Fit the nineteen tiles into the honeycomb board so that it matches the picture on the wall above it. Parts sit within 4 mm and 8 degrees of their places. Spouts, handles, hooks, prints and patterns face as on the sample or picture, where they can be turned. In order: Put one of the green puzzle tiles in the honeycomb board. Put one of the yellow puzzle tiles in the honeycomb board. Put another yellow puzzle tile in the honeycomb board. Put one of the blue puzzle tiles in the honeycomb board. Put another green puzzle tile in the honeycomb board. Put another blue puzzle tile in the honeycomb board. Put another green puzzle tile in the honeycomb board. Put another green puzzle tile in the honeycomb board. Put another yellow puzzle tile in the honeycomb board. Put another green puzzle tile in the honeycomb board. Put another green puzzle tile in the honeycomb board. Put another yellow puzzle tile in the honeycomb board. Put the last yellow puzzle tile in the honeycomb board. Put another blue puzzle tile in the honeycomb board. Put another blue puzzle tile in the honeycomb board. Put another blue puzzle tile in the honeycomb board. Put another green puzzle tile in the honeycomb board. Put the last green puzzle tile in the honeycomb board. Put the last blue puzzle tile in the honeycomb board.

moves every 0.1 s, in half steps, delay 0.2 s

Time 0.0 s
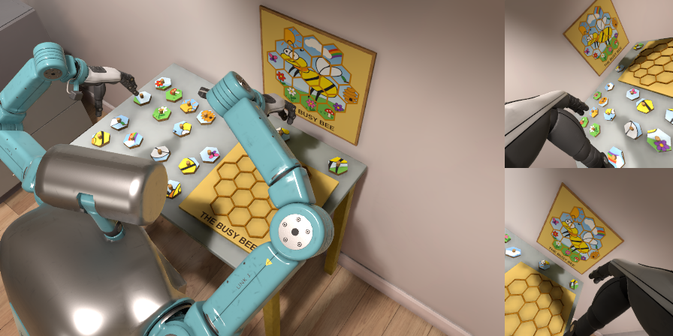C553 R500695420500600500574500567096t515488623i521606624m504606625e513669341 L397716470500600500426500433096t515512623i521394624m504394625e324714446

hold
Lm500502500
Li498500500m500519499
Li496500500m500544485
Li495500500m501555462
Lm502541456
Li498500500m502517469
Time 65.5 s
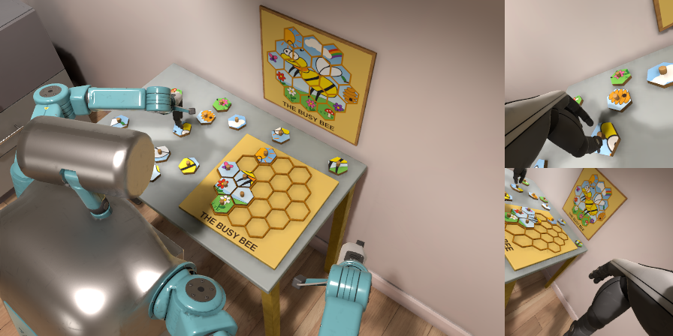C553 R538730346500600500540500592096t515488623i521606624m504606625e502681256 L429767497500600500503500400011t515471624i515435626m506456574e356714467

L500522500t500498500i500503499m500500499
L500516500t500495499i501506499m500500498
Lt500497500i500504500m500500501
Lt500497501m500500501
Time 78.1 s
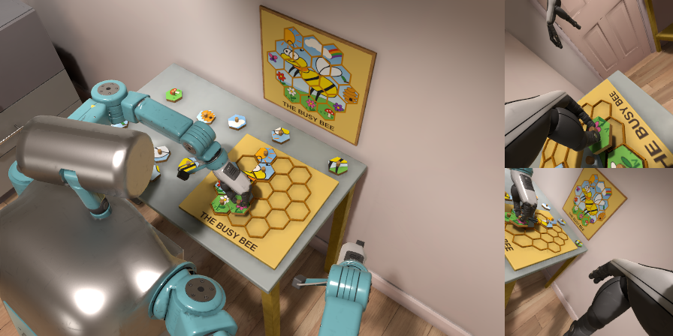C553 R538730346500600500540500592096t515488623i521606624m504606625e503680256 L478760411500600500413500550000t516463624i517442625m507456563e398711464

L502502499
hold
L500500500
Lt502490497m500499499
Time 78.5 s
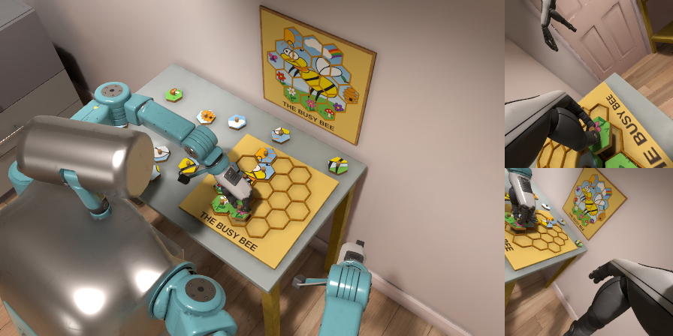C553 R538730346500600500540500592096t515488623i521606624m504606625e503680256 L479760410500600500414500550000t516463624i517442625m507456563e399711463

hold
hold
L498510501500496500500
L496520501498494501500
L494524502498494501500
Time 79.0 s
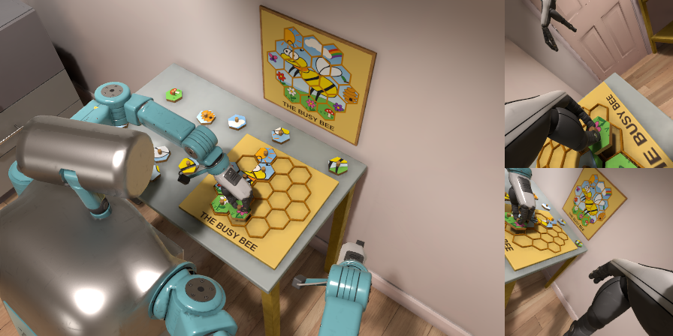C553 R538730346500600500540500592096t515488623i521606624m504606625e503680256 L479760410500600500413500550000t516464624i517442625m507455562e398712463

L497524503500496500500
L498520501
L500516500
L500512500
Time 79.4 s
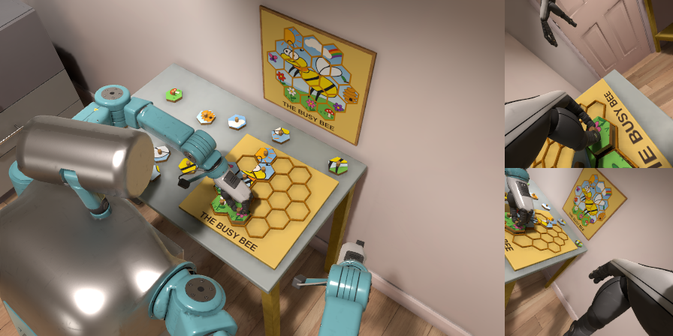C553 R538730346500600500540500592096t515488623i521606624m504606625e503680256 L478765411500600500412500547000t516464624i517442625m507455562e397715463

L500508500t501493498i500508498
L500504500t500498499i500503499
Lt500501500i500499500
Lt500501500
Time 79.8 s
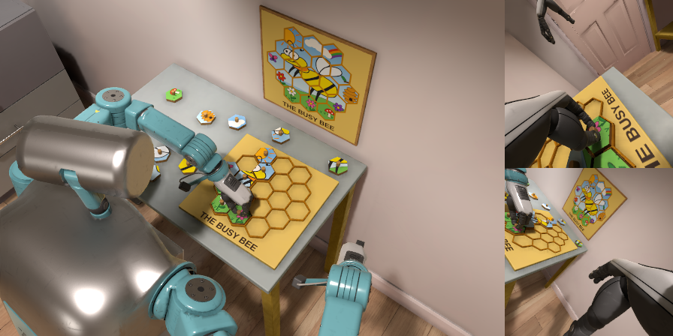C553 R538730346500600500540500592096t515488623i521606624m504606625e503680256 L478768411500600500412500547000t516464624i516441626m507455562e397716463

Lt500501500i500498500
Lt500502500i500498500
Lt501504500i500496500
Lt500504500i500497500m500500502
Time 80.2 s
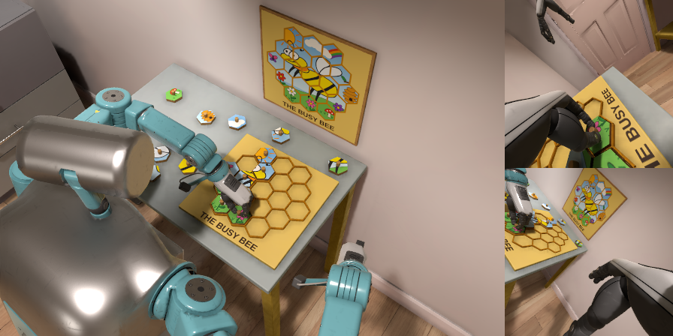C553 R538730346500600500540500592096t515488623i521606624m504606625e503680256 L478768411500600500412500547004t516466624i516439626m507455562e397716463

Lm500503504
Li499500500m500502508
Lt499502500i499499500m500500504
L500494500t499503500i499498500m499499507
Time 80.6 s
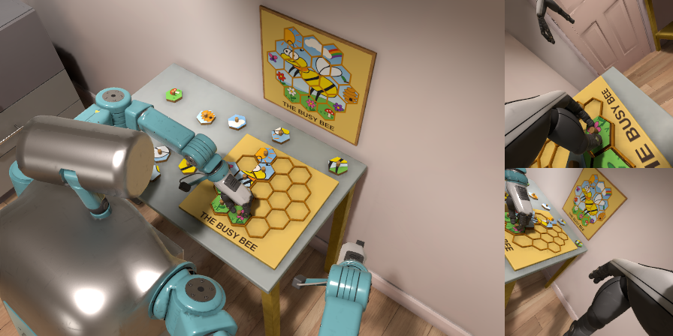C553 R538730346500600500540500592096t515488623i521606624m504606625e503680256 L478768411500600500412500547008t516470624i516436626m507457565e397716463

L500486500m499499504
L500476500m500499503
L495468505m500500502e498476507
L483466521m500500502e479472514
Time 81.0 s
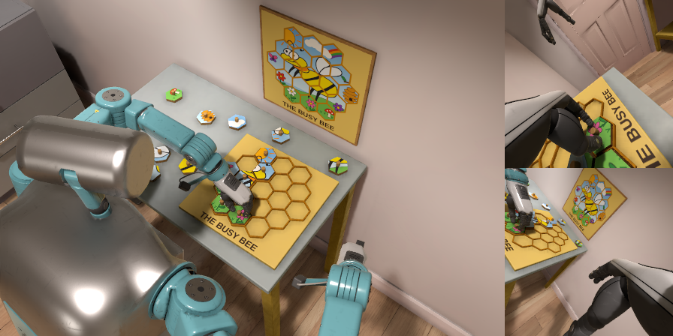C553 R538730346500600500540500592096t515488623i521606624m504606625e503680256 L478766411500600500412500547012t515472624i515434626m506457572e397715463

L467472540
L444482569
L425490591
L412496604500502500500
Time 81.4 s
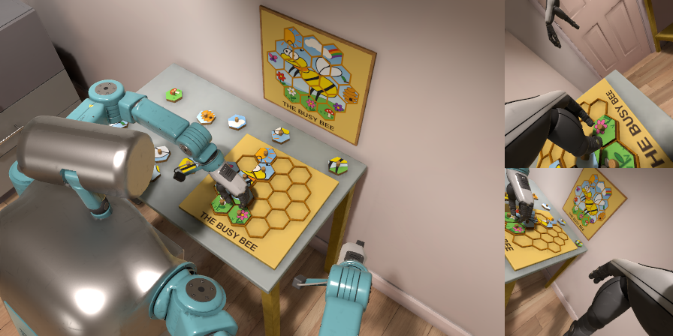C553 R538730346500600500540500592096t515488623i521606624m504606625e502681256 L471759419500600500412500547012t515472624i515434626m506457574e388710467

L409500607e377490506
L409508607e385490496
L412514606
L423520593501502502500
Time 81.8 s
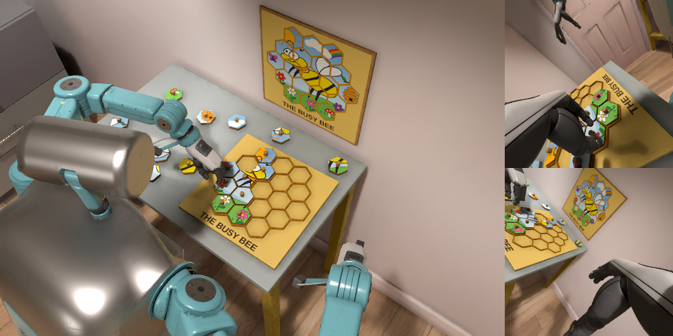C553 R538730346500600500540500592096t515488623i521606624m504606625e502681256 L454759438501600500412501547012t515472624i515434626m506457574e362709469

L439522574
L463520547
L481518524
hold
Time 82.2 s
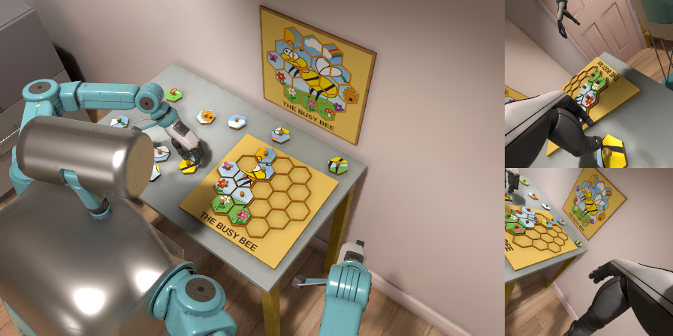C553 R538730346500600500540500592096t515488623i521606624m504606625e502680256 L439763457500600500412500548012t515472624i515434626m506457574e348710466

L499506502
hold
hold
hold
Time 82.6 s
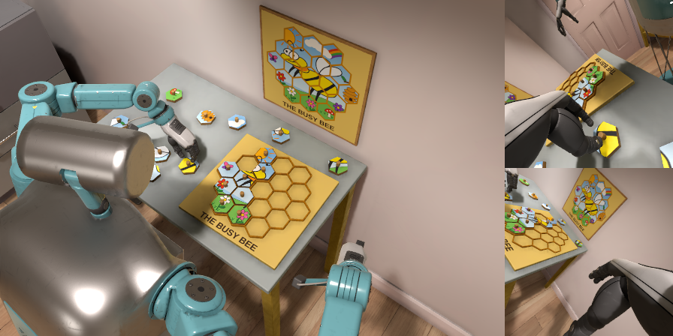C553 R538730346500600500540500592096t515488623i521606624m504606625e502680256 L438765458500600500412500548012t515472624i515434626m506457574e348710466

L502510499
L502518499t500498500i500502500
L500524500t500496499i500506499
L500524500t500498500i500502500
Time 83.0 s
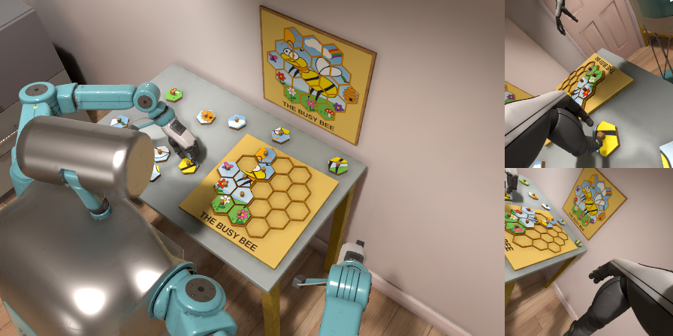C553 R538730346500600500540500592096t515488623i521606624m504606625e503680256 L438767458500600500412500548011t515472624i515435626m506457574e348711466

L499522498
L500516500t500499500i500503500
L500508500t500496500i501506500
Li501506500
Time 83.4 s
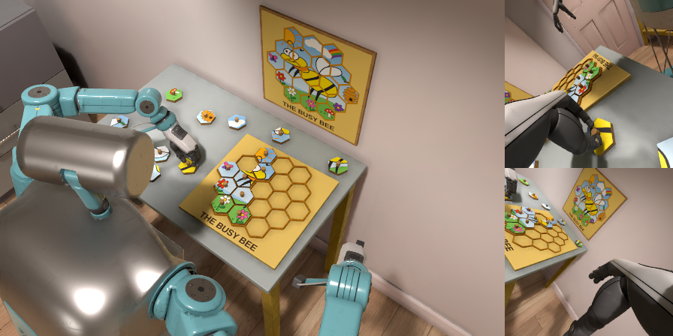C553 R538730346500600500540500592096t515488623i521606624m504606625e503680256 L438771458500600500412500548007t515470624i515438626m506456574e349713465

Lt500496500i501506500
L500502500t500501500i501506500
Lt500499500i500504500
Lt500495499i500505498m500500499
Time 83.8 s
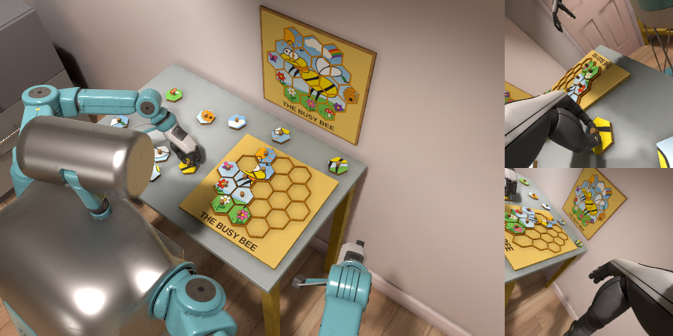C553 R538730346500600500540500592096t515488623i521606624m504606625e503680256 L438771458500600500412500548003t515468625i516444627m506456574e349713465

Lt501489497i501508496m500500497
L500500500t501487496i502510495
L500490500m500500497
L500478500i502511497m500500497
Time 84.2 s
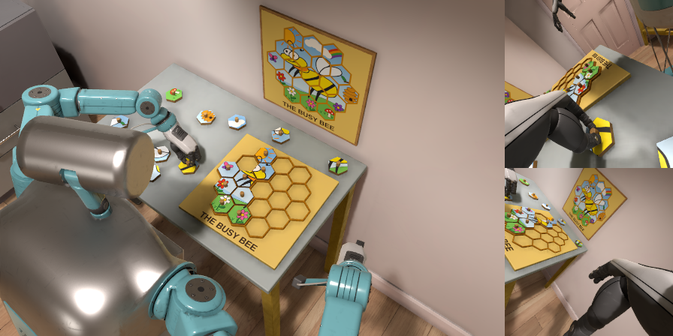C553 R538730346500600500540500592096t515488623i521606624m504606625e503680256 L438771458500600500412500548001t515466624i516444625m506456572e349713465

L504462499m500500497e499480502
L511452495i502512496m500500497e508476506
L533450483500502500500
L560456469500506500500m500500497
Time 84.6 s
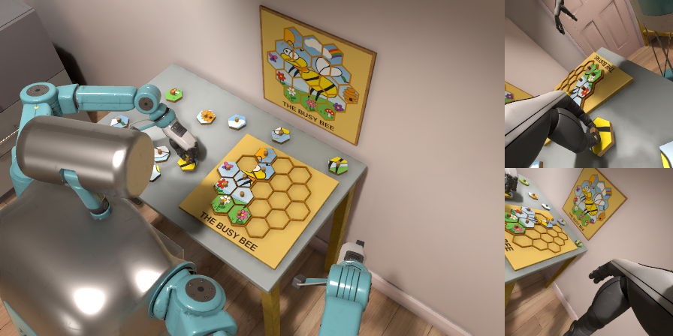C553 R538730346500600500540500592096t515488623i521606624m504606625e503680256 L440763457500600500412500548001t515466624i517444626m506456568e349709466

L589470453500508500500
L609486444500508500500m500500497
L620494437500508500500e623502504
L622498436499508498500e628498493
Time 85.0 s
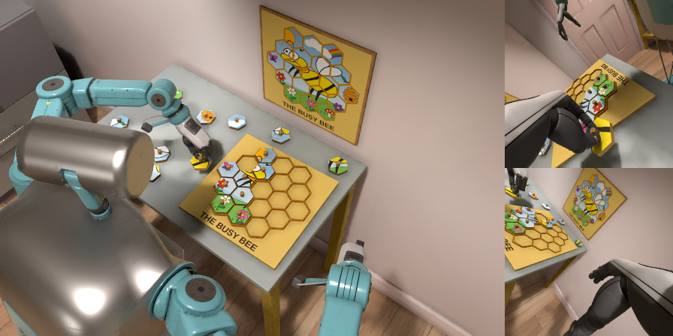C553 R538730346500600500540500592096t515488623i521606624m504606625e502681256 L460758447499600500415499553001t515466624i517444626m506456565e367709469

L622500436499508498500m500499498e630498482
L620502437499508498500e629502470
L620502437499508498500e627504456
L618506437499508498500e621504443
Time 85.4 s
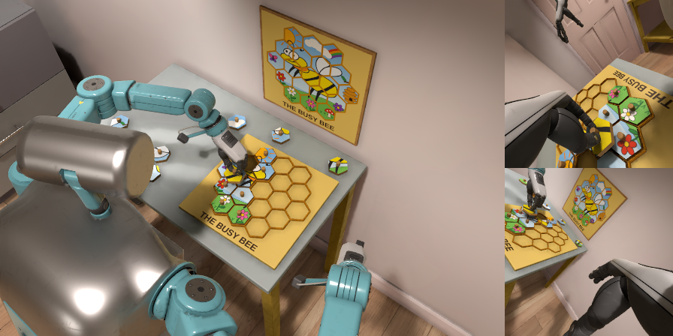C553 R538730346500600500540500592096t515488623i521606624m504606625e503681256 L485758434499600499419500558001t515466624i517444626m506455563e394709466

L603510445501508498500
L582512457502506499500
L552510476
L524508489499502498500
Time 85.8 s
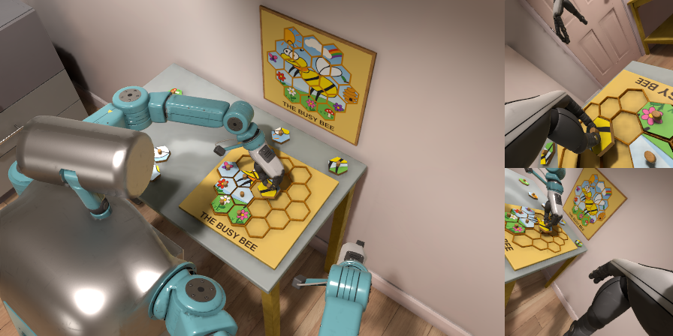C553 R538730346500600500540500592096t515488623i521606624m504606625e503680256 L505759423499600500422499562002t515466624i517444626m506455563e417710453

L508506498
hold
hold
hold
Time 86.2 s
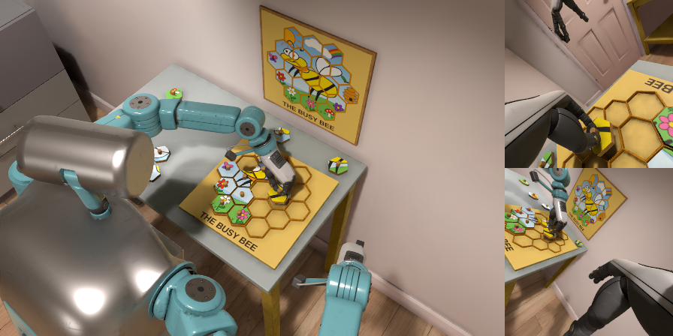C553 R538730346500600500540500592096t515488623i521606624m504606625e503680256 L507760422500600500422500563002t515466624i517444626m506455563e420711450

L499510502502498499500
L499520504
L499524502
L501524502
L500520500t502489497
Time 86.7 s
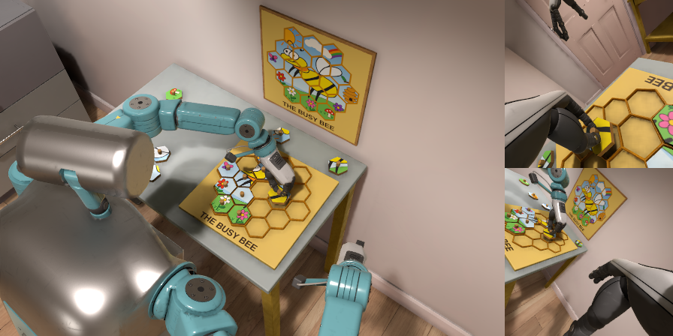C553 R538730346500600500540500592096t515488623i521606624m504606625e503680256 L507763423500600500422500562002t515466624i517444626m506455563e419712451

L500516500
L500512500
L500508500t501492498i501508497
Lt500497499i500503499
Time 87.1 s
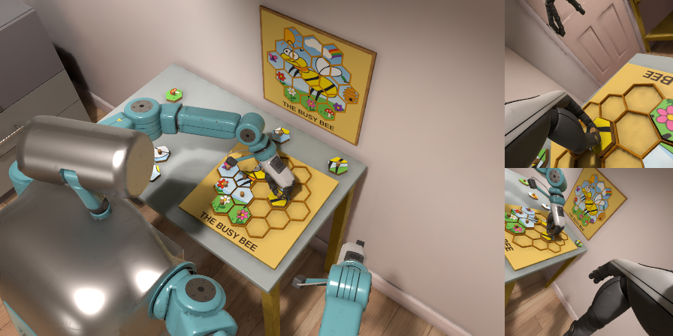C553 R538730346500600500540500592096t515488623i521606624m504606625e503680256 L507767423500600500422500562002t516466624i517445626m506455563e419715450

L501504502t499500500i500499500
Lt500501500i500499500
Lt500502500i500498500
Lt500502500i500498500
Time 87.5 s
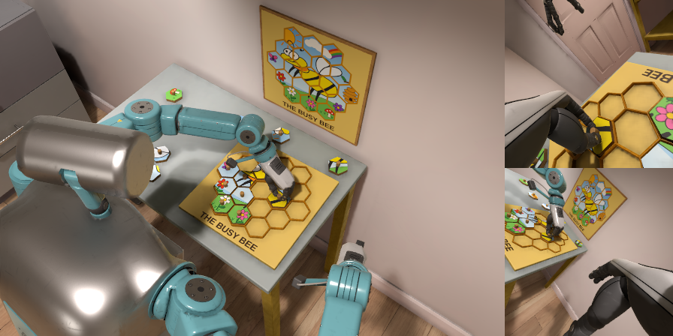C553 R538730346500600500540500592096t515488623i521606624m504606625e503680256 L507768423500600500422500562004t515468624i516443626m506455563e419715450

Lt500505500i499493500m500500502
Lt500503500i499492500
Lt500501500i499492499m500501507
Lt500498500i499495499m500501504
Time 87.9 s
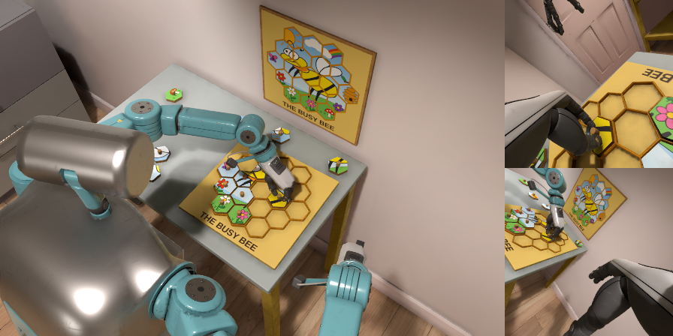C553 R538730346500600500540500592096t515488623i521606624m504606625e503680256 L507768423500600500422500562011t515472624i516438626m506455564e419715450

Lt500501500i499497500m500501507
L500492500i500499500m500500505
L500484500i500501500m500500505
L501474502
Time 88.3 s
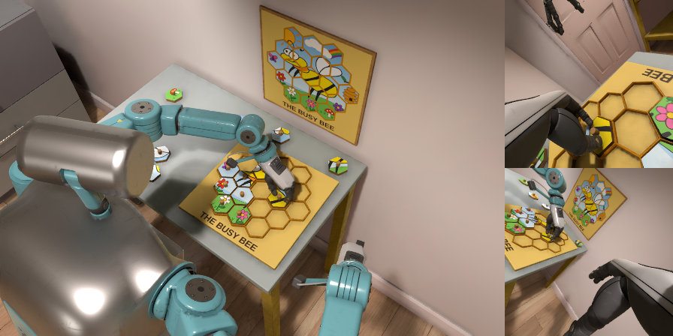C553 R538730346500600500540500592096t515488623i521606624m504606625e503680256 L507767423500600500422500562012t515472624i515432625m506457572e419715450

L497470505500498500500
L484468519498492501500e481478522
L469470539498488501500e462476535
L448480568500480500500
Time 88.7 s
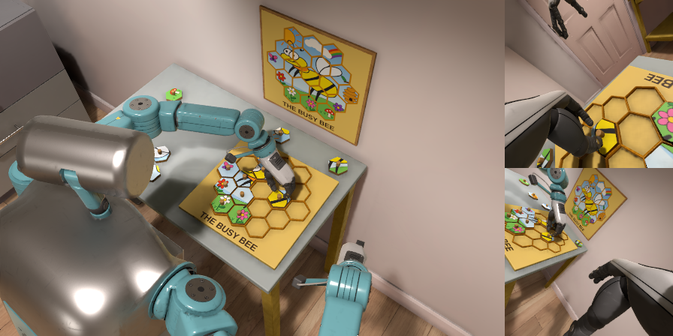C553 R538730346500600500540500592096t515488623i521606624m504606625e503680256 L505760426500600500419500559013t515473624i515434625m506457574e418711452

L431490589500474500500
L422498602500470500500
L419500607500468500500e400492543
L417502607500466500500e402490535
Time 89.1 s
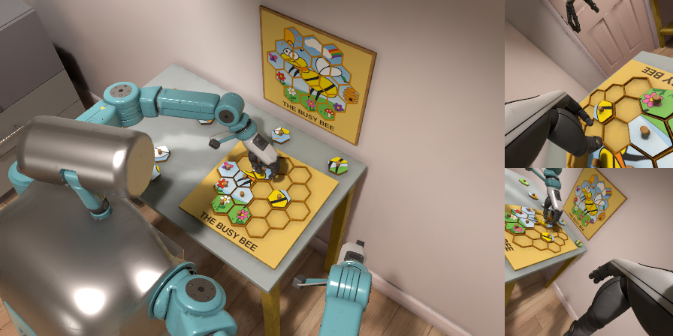C553 R538730346500600500540500592096t515488623i521606624m504606625e502680256 L490759445500600500410500543013t515473624i515434625m506457574e401709463

L417500607498466501500e408492527
L416500605499468502500e410496518
L419500607501468502500e418492512
L419500607500468500500
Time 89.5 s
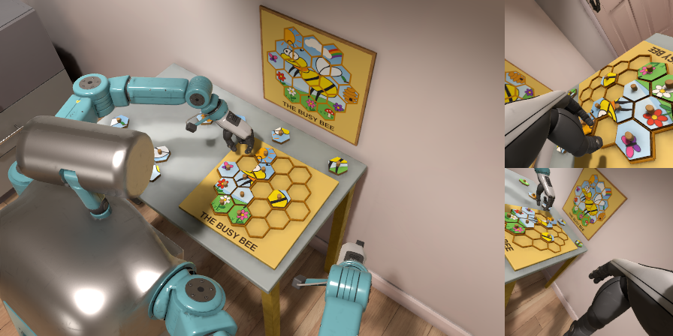C553 R538730346500600500540500592096t515488623i521606624m504606625e502681256 L475759464500600500403500522013t515473624i515434625m506457574e380707469

L419500607500468500500
L417500607501468502500
L417500607501468502500
L419500607500468500500e451492495
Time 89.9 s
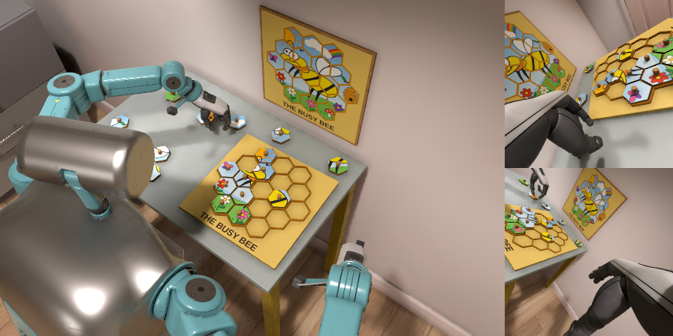C553 R538730346500600500540500592096t515488623i521606624m504606625e502681256 L455759490500600500400500496013t515473624i515434625m506457574e365707469

L419502607500466500500
L419500607502466501500
L417500607502468501500
L419506607500468500500
